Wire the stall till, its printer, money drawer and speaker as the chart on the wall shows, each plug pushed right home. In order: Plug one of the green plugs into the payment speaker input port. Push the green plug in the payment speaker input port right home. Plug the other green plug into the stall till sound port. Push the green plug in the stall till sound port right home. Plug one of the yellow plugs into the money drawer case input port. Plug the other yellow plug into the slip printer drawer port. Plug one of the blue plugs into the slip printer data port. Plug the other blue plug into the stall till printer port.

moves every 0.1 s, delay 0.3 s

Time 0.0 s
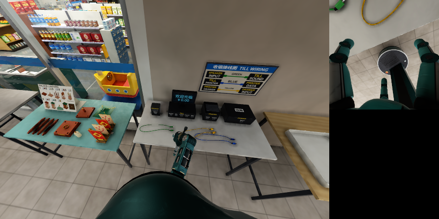C548 R528702337504600508549505413148t500416653i573542653m427542653e506645257 E491548

R500501500
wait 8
R502500498499501500500
R515494488497505497500t500506500i495497500m505497500
R530488477494510494500t500512500i490494500m510494500
R539483468491514493500t500511500i490494500m510494500
R544480463490516492500t500508500i491495500m509495500
R544479461490517491500t500506500i491495500m509495500
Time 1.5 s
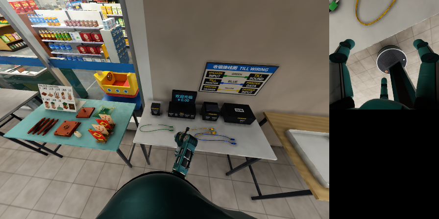C548 R533700333507600505545501410143t500420653i569540653m431540653e507645256 E491548

R544479461489518491500t500505500i491495500m509495500
R544478461489518491500t500506500i491495500m509495500
R544477461489517490500t500507500i491495500m509495500
R543477461489517490500t500508500i490494500m510494500
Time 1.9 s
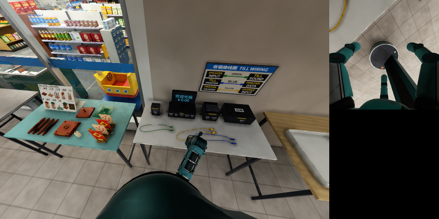C548 R552690317518598488521484404116t500432653i557533653m443533653e508646254 E491548

R543476461489518491500t500508500i490494500m510494500
R543476460489518491500t500508500i490494500m510494500
R542475459489517490500t500508500i490494500m510494500
R541475459490517490500t500508500i489494500m511494500
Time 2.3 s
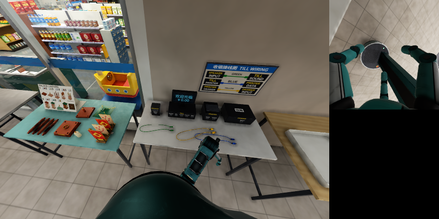C548 R571680299525591468492468405093t500441653i545526653m455526653e512645255 E491548

R540474459490518490500t500510500i489494500m511494500
R540474458490518491500t500512500i489493500m511493500
R540473458490517491500t500512500i489493500m511493500
R539473458489516490500t500513499i489494499m511494499
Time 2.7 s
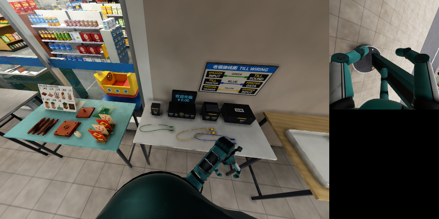C548 R589669280525582448463459417067t500451653i533519653m467519653e520642257 E491548

R539473458489516490500t500513499i494497499m506497499
R539472458490517491500t500513500i496498500m504498500
R538472458491516491500i499500500m501500500
R533475462492514491500t500505498i489494496m511494496
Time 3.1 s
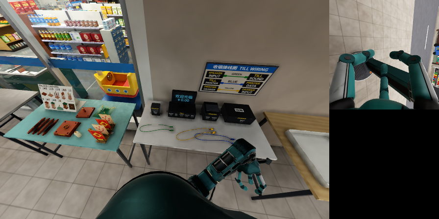C548 R605656261520570431438454436036t500467653i520511653m480511653e531638259 E491548

R527479468493512492500t500502500i499499500m501499500
R519484477495508495500t500505499i496497498m504497498
R511490486496504497500t500511496i490494494m510494494
R504496494t500499500i502501501m498501501
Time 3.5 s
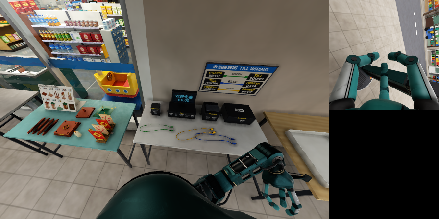C548 R620645244510559419420456459019t500478652i514508651m486508651e543631259 E491548

R501500498499500499500t500497502i506504503m494504503
R500501500
hold
hold
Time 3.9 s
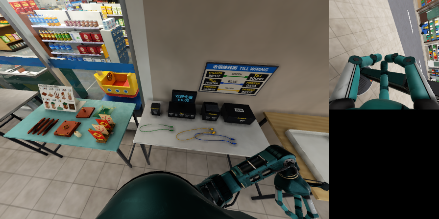C548 R624640238507554416416458466012t500483651i511506650m489506650e549627258 E491548

hold
R500502500
hold
hold
hold
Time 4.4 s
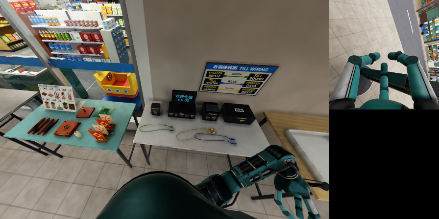C548 R624640238507554416416458466022t500480653i517510652m483510652e548628258 E491548

B504500503
B514500511
B528501523
R499501506 B541501534
R498501510 B551502541
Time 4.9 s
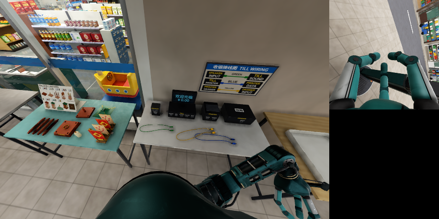C548 R624641238507554416416458466022t500480653i517510652m483510652e548628258 E491548

B558502546
B559502547
B556502544
B547502539
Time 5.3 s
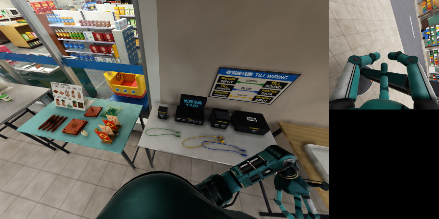C548 R624641239507555417416458466022t500480653i517510652m483510652e548628259 E491548

B537501530
B524501518
R501501495 B509500507
B501500506
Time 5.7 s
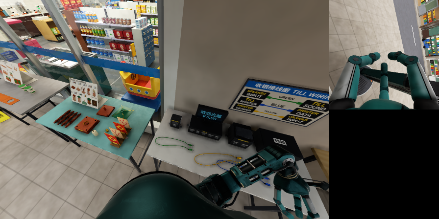C548 R624641238507554416416458466022t500480653i517510652m483510652e549627257 E491548

B499500513
B500500524
B500500534
R498501505 B500500543
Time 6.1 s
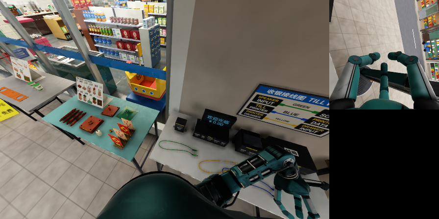C548 R624641238507554416416458466022t500480653i517510652m483510652e549627257 E491548

B501500550
B501500557
R500501499 B500500563
B500500569
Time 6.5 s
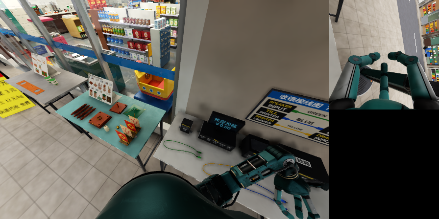C548 R624641238507554416416458466022t500480653i517510652m483510652e548628258 E491548

B501500573
B501500577
B501500580
B501500581
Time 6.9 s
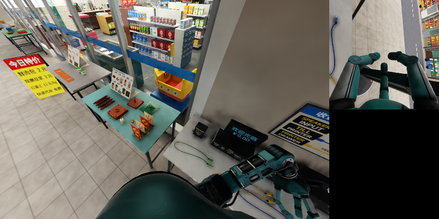C548 R624641239507554416416458466022t500480653i517510652m483510652e548628259 E491548

R499500499 B501500580
B500500579
B500500578
B501500574
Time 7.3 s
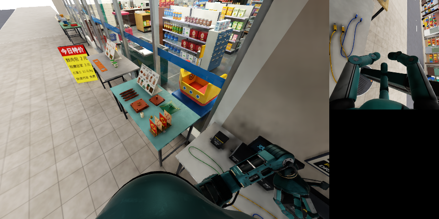C548 R624641238507554416416458466022t500480653i517510652m483510652e548628258 E491548

B501500569
B501500564
B501500557
R500501499 B500500551
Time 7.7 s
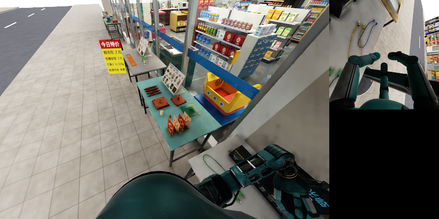C548 R624641239507554416416458466022t500480653i517510652m483510652e549628258 E491548

B500500543
R500501498 B500500534
B500500524
B500500515
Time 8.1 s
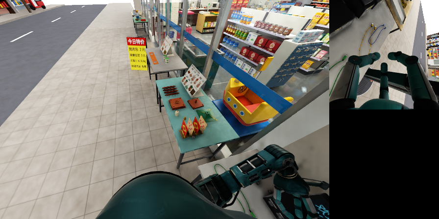C548 R624641238507554416416458466022t500480653i517510652m483510652e548628258 E491548

R501501499
hold
hold
hold
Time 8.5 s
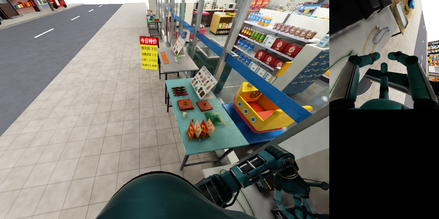C548 R624641238507554416416458466022t500480653i517510652m483510652e548628258 E491548

hold
hold
hold
R500503500
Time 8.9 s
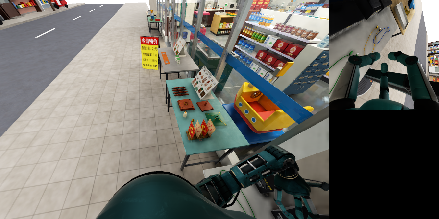C548 R624641238507554416416458466022t500480653i517510652m483510652e548628258 E491548

R500508500e500506500
R500513500e500513500
R500517500e501517500
R500520500e500519500
R500524500e499521500
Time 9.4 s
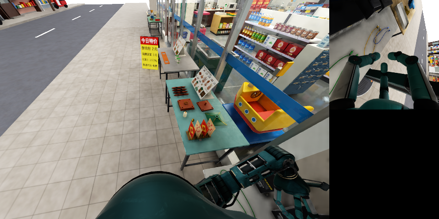C548 R624641238507554416416458466022t500480653i517510652m483510652e548627258 E491548

R499527500e499522500
R499526500e499522500
R500522500e500521500
R500521500e501520500
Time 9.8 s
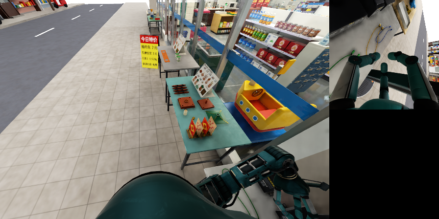C548 R624642238507554416416458466022t500480653i517510652m483510652e548627258 E491548

R500521500e500520500
R500520500e501520500
R500521500e501521500
R500522500e500521500
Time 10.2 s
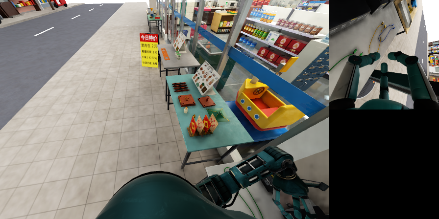C548 R624643238507554416416458466022t500480653i517510652m483510652e548627258 E491548

R500522500e500520500
R500520500e501519500
R500521500e500520500
R500521500e500520500
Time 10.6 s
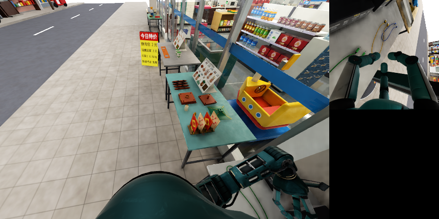C548 R624643238507554416416458466022t500480653i517510652m483510652e548627258 E491548

R500521500e500520500
R500521500e500520500
R500520500e501520500
R500521500e500520500
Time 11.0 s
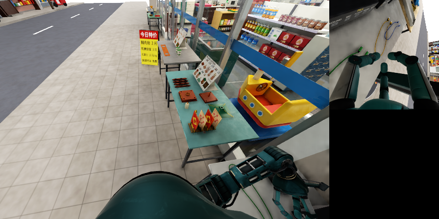C548 R624643238507554416416458466022t500480653i517510652m483510652e548627258 E491548

R500521500e500520500
R499521500e500520500
R500520500e500520500
R500522500e500520500
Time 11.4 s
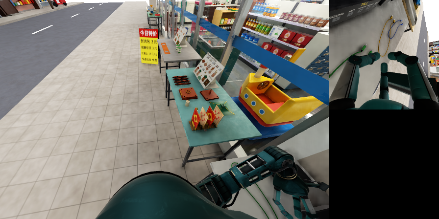C548 R624642238507554416416458466022t500480653i517510652m483510652e548627258 E491548

R500521500e500520500
R500519500e501520500
R500515500e502519501
R500511500e502514501
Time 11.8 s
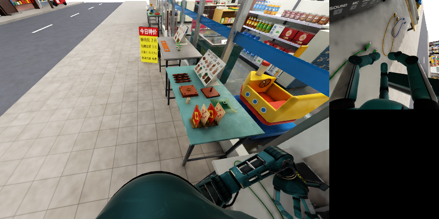C548 R624643238507554416416458466022t500480653i517510652m483510652e548627258 E491548

R500507500
hold
hold
R499502500
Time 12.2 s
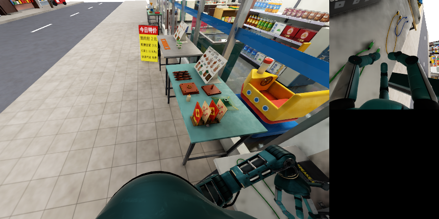C548 R624640238507554416416458466022t500480653i517510652m483510652e549627258 E491548

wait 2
E493500
E474501
E445501
E413502
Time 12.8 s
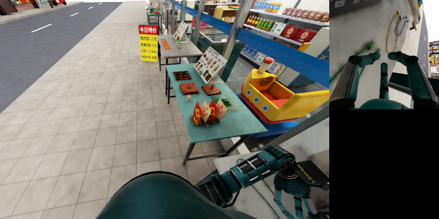C548 R624641238507554416416458466022t500480653i517510652m483510652e548628258 E491548

E384503
E362504
E350504
E348504
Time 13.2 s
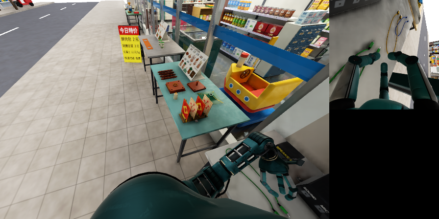C548 R619641262523554419424458450022t500480653i517510652m483510652e541628267 E480548

E357504
E376503
E403502
E437501
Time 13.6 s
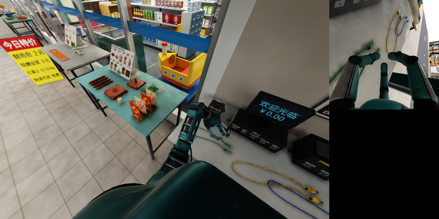C549 R575640326566554448468458415022t500480653i517510652m483510652e509627284 E445549

hold
hold
hold
hold
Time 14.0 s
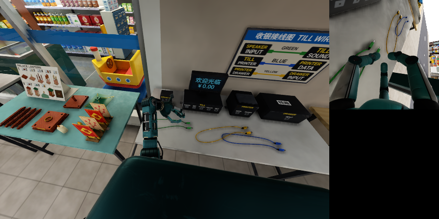C550 R522640350582554483509458410022t500480653i517510652m483510652e482627282 E418550

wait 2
R502503500
R510512503500497500500
R518522506500494500500
R523527507500492500500
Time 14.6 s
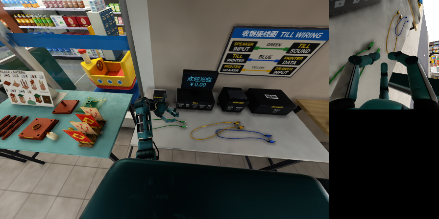C550 R516640351583554487513458410022t500480653i517510652m483510652e479627282 E415550

R524527507500492500500
R520524506500494500500
R515521504501495501500
R509517502
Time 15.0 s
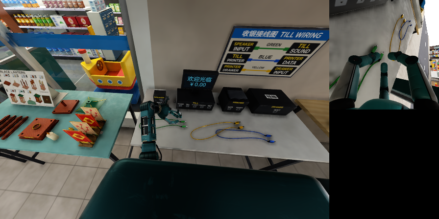C550 R523648353584554493520458412022t500480653i517510652m483510652e483630279 E415550

R506515500500499500500
R503511500
R501508500
R500507500
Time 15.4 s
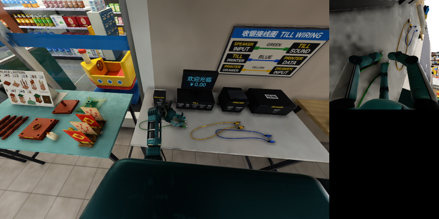C550 R530657355584555499526458413022t500480653i517510652m483510652e487632275 E415550

Rt500499500
hold
Rm499501501
Rt500498501
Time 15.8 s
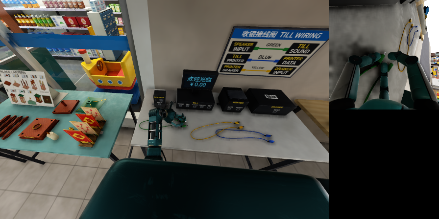C550 R531659356584554499526458413021t500481652i517510652m484509652e487632276 E415550

R499502501m498501501
R499499501t500501501i498499500m501500501
R499500502501499500500t500502499i496498498m503498498
R499502501t500507497i492495496m509495496
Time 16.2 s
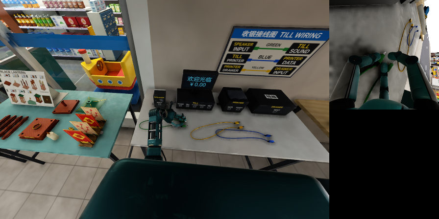C550 R531659355584554499527458413021t500481652i517510652m484509652e487632276 E415550

R499503500t500509496i490494495m511494494
R500504500t500502501i500500502m500500502
R500503500t500499501i502501502m499501501
Rt500503499i498499499m504498498
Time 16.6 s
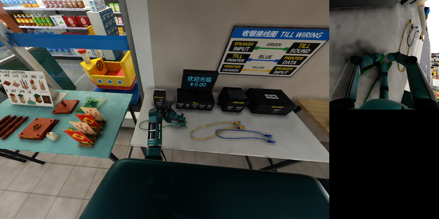C550 R531658355584555500527458413014t500484651i513507651m487507651e487632275 E415550

R500504500t500506498i493496497m507496497
R500505500t500506497i493496496m507496496
R500506500t500506497m508495496
R500508500i497498498
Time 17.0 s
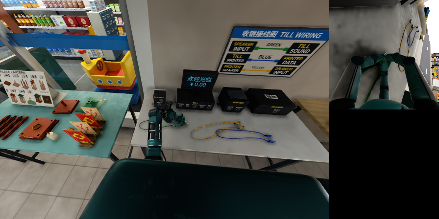C550 R530659356584555500527458413008t500486651i510506650m490506650e487632275 E415550

Rt500506498
Ri498499499
hold
hold
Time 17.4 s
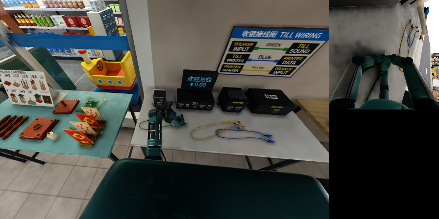C550 R530659356584554500527459413002t500488650i505503647m490506650e487632276 E415550

hold
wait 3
R501504500
R501499500
R501493500
